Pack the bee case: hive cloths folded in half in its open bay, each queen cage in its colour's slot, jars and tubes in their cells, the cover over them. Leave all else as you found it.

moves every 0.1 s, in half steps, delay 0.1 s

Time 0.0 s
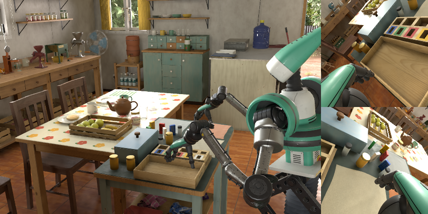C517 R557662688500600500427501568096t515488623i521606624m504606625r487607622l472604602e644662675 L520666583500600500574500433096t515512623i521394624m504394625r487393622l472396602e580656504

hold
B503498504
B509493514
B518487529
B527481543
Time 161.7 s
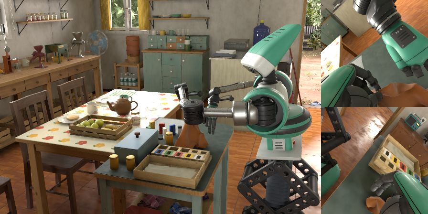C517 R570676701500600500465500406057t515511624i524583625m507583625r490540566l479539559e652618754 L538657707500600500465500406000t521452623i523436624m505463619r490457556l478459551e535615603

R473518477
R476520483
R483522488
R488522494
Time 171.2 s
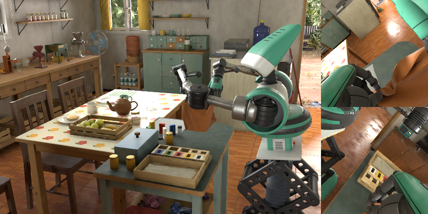C517 R578633702500600500465500406000t515538625i524547625m506548625r490543556l478542551e657609754 L537633717500600500465500406000t521452623i523436624m505463619r490457556l478459551e541602615

R483490442 L479492443
R481492438 L478492440
R480492436 L477492438
R480492436 L474492437e480498441
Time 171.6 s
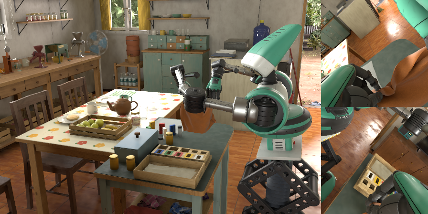C517 R574632690500600500465500406000t515538625i524547625m506548625r490543556l478542551e647610754 L532632705500600500465500406000t521452623i523436624m505463619r490457556l478459551e535603604

R478494435 L473494435e483498437
R477496434 L470496434
R475498430 L470500433
R474498428 L469500431
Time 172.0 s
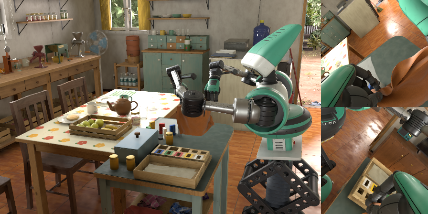C517 R569631676500600500465500406000t515538625i524547625m506548625r490543556l478542551e632610753 L526631692500600500465500406000t521452623i523436624m505463619r490457556l478459551e532603591

R473500426e429492481 L468498429
R473500426e428486475 L468498429
R471498432 L464498435
R466498439 L462500440e501502455
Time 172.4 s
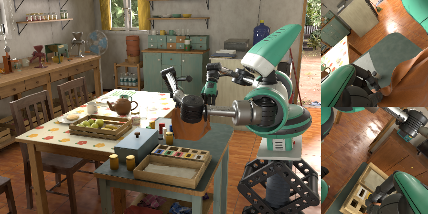C517 R563631661501600500466500406000t515538625i524547625m506548625r490543556l478542551e617608748 L519631678500600500465500406000t521452623i523436624m505463619r490457556l478459551e531606579

R460500446 L459500447e502500463
R459502451 L457502452e503502470
R460504455 L459504456e503504474
R462504458 L460506459
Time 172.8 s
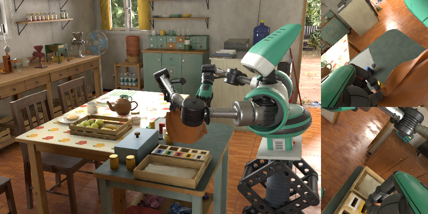C517 R554632651501600500466500406000t515538625i524547625m506548625r490543556l478542551e605607741 L510631667500600500465500406000t521452623i523436624m505463619r490457556l478459551e531606572

R464506462 L461506461500500500500
R466506466 L463506465
R466506467 L465506468
R471506472 L469506473
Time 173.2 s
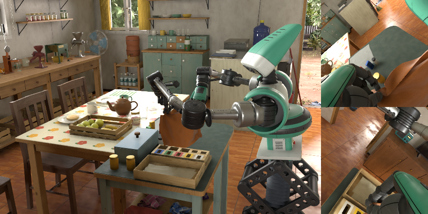C517 R547633643501600500465500406000t515538625i524547625m506548625r490543556l478542551e597606734 L502633660500600500465500406000t521452623i523436624m505463619r490457556l478459551e532607569

R481504485 L481504485
hold
hold
R503498501 L501498502
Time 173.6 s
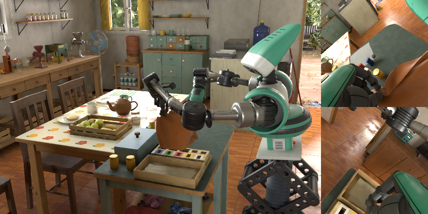C517 R544634641500600500465500406000t515538625i524547625m506548625r490543556l478542551e594607732 L500634657500600500465500406000t521452623i524436624m505464619r490457556l478459551e532608569

hold
hold
hold
hold
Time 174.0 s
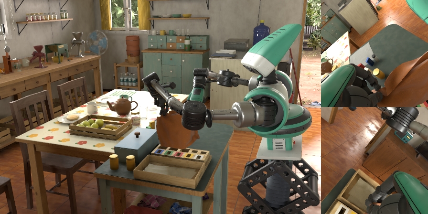C517 R544633641500600500465500406000t515538625i524547625m506548625r490543556l478542551e594607732 L500634657500600500465500406000t521452623i524436624m505464619r490457556l478459551e532608569

hold
hold
hold
hold
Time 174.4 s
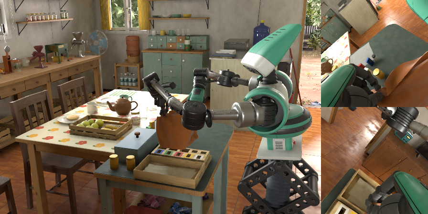C517 R544633641500600500465500406000t515538625i524547625m506548625r490543556l478542551e595607732 L500633658500600500465500406000t521452623i524436624m505464619r490457556l478459551e532608569

hold
hold
hold
hold
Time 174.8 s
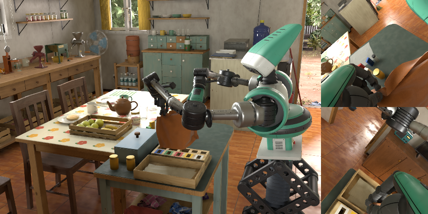C517 R544633641500600500465500406000t515538625i524547625m506548625r490543556l478542551e595607732 L500633658500600500465500406000t521452623i524436624m505464619r490457556l478459551e532608569

hold
hold
hold
hold
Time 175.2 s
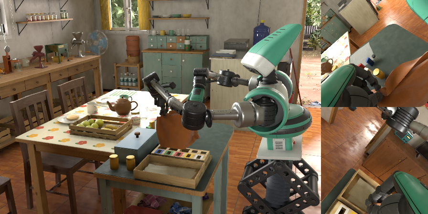C517 R544633641500600500465500406000t515538625i524547625m506548625r490543556l478542551e595607732 L500633658500600500465500406000t521452623i524436624m505464619r490457556l478459551e532608569

hold
hold
hold
hold
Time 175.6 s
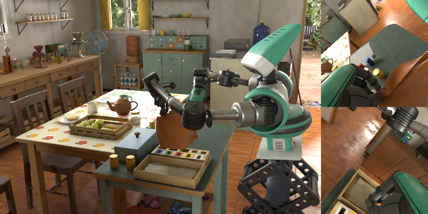C517 R544633641500600500465500406000t515538625i524547625m506548625r490543556l478542551e595607732 L500633657500600500465500406000t521452623i524436624m505464619r490457556l478459551e532608569

hold
hold
hold
hold
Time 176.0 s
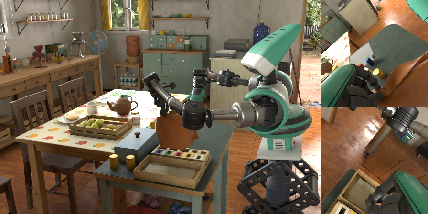C517 R544633641500600500465500406000t515538625i524547625m506548625r490543556l478542551e595607732 L500633657500600500465500406000t521452623i524436624m505464619r490457556l478459551e532608569

hold
hold
hold
hold
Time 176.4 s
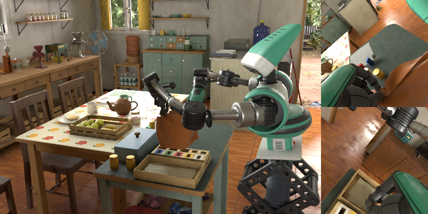C517 R544633641500600500465500406000t515538625i524547625m506548625r490543556l478542551e595607732 L500633657500600500465500406000t521452623i524436624m505464619r490457556l478459551e532608569

hold
hold
hold
hold
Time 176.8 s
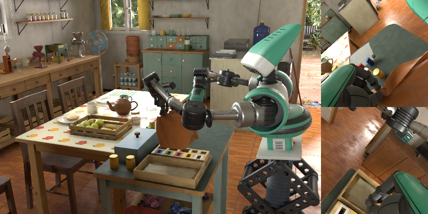C517 R544633641500600500465500406000t515538625i524547625m506548625r490543556l478542551e595607732 L500633657500600500465500406000t521452623i524436624m505464619r490457556l478459551e532608569

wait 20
R504500498 L498500501
R508500498 L495500503
R510500497 L491500504
R510498497 L491498504
R511498495 L488498503
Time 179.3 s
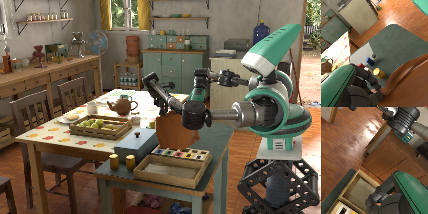C517 R546634641500600500465500406000t515539625i524546624m506548625r490543556l478542551e595607733 L499634658501600500465500406000t522452623i524436624m505464619r490457556l478459551e532608570

R513498494 L487498502
R511500495 L488500503
R510500497 L491498504t500477486
hold
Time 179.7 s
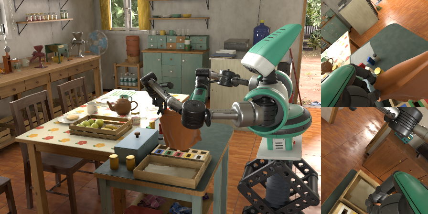C517 R547634640500600500465500406000t515539625i524546624m506548625r490543556l478542551e595607733 L497634659501600500465500406000t520446620i525432625m504468616r490457556l478459551e531607572

L494498501
hold
hold
hold
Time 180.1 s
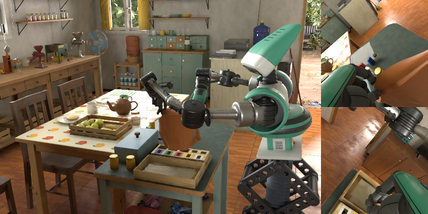C517 R547634640500600500465500406000t515539625i524546624m506548626r490543556l478542551e595607733 L497633659500600500465500407000t520446620i525432625m504468616r490457556l478459551e531607572

hold
hold
hold
hold
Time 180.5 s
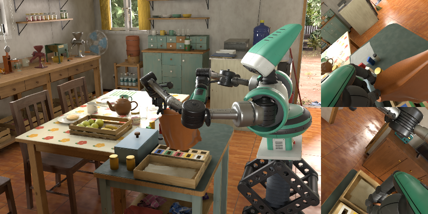C517 R547634640500600500465500406000t515539625i524546624m506548626r490543556l478542551e595607733 L497634659500600500464500407000t520446620i525432625m504468616r490457556l478459551e531607572

hold
hold
hold
hold
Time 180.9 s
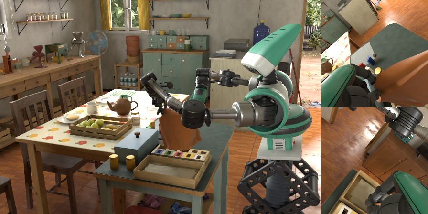C517 R547634640500600500465500406000t515539625i524546624m506548626r490543556l478542551e595607733 L497634659500600500464500407000t520446620i525432625m504468616r490457556l478459551e531607572

hold
hold
hold
hold
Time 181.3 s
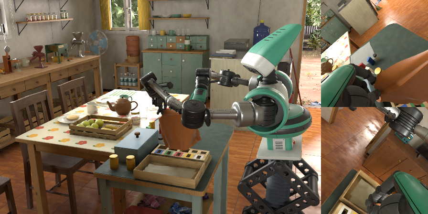C517 R547634640500600500465500406000t515539625i524546624m506548626r490543556l478542551e595607733 L497634659500600500464500407000t520446620i525432625m504468616r490457556l478459551e531607572

hold
hold
hold
hold
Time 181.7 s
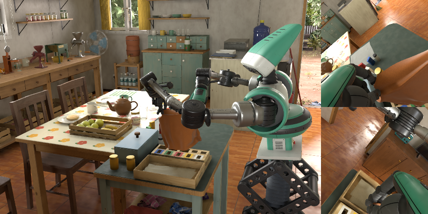C517 R547634640500600500465500406000t515539625i524546624m506548626r490543556l478542551e595607733 L497634659500600500464500407000t520446620i525432625m504468616r490457556l478459551e531607572

hold
hold
hold
hold
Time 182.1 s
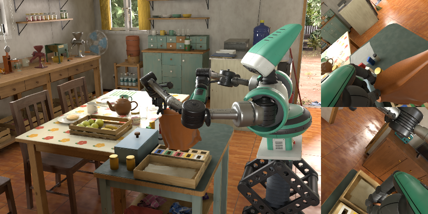C517 R547634640500600500465500406000t515539625i524546624m506548626r490543556l478542551e595607733 L497634659500600500464500407000t520446620i525432625m504468616r490457556l478459551e531607572

hold
hold
hold
hold
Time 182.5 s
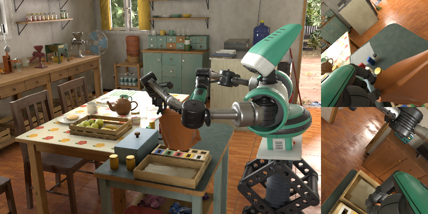C517 R547634640500600500465500406000t515539625i524546624m506548626r490543556l478542551e595607733 L497634659500600500464500407000t520446620i525432625m504468616r490457556l478459551e531607572

hold
hold
hold
hold
R514498524 L506498526
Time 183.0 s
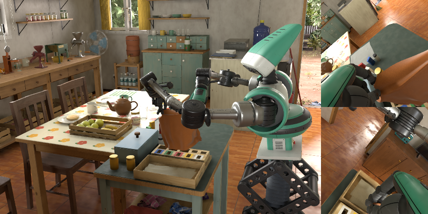C517 R547634640500600500465500406000t515539625i524546624m506548626r490543556l478542551e595607733 L497634659500600500464500407000t520446620i525432625m504468616r490457556l478459551e531607572

R520496550 L518496551
R524496564 L524496564e499492538
R521498561 L524496559e498486537
R517498549e538498528 L521498548
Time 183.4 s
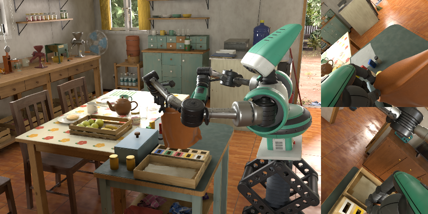C517 R550633650500600500465499406000t515539625i524546624m506548626r490543556l478542551e603609740 L501633668500600500465500406000t520446620i525432625m504468616r490457556l478459551e531606579

R513498540 L516498539
R509496531 L512496530
R507498523 L510498522
R502502513 L506502513
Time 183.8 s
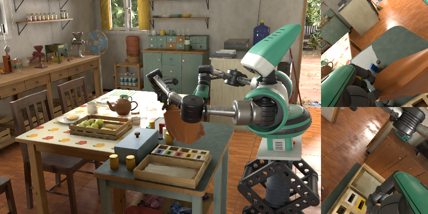C517 R552633658500600500466500406000t515539625i524546624m506548626r490543556l478542551e609609744 L504633676500600500465500406000t519445620i524432625m504468616r490457556l478459551e531605584

R498508501 L500508500
R494522483 L494522483
R490536469 L490536469
R488538461 L488538461
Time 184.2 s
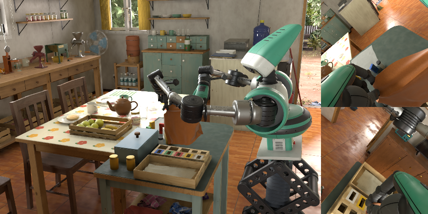C517 R552636657500600500466500406000t515539625i524546624m506548626r490543556l478542551e607610743 L504636675500600500465500406000t518445620i524432625m504468616r490457556l478459551e531607581

R485532460 L485532460
R484526459 L484524459
R484524459 L486524458
R485522456 L484524457
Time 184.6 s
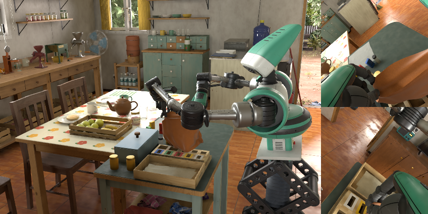C517 R549642649500600500466500406000t515539625i524546624m506548626r490543556l478542551e601612738 L501642666500600500465500406000t518445620i524432625m504468616r490457556l478459551e531611574

R484522454e469500473 L483524455
R485524456 L484524457
R484526459 L486526458e505506469
R485530460 L485528460
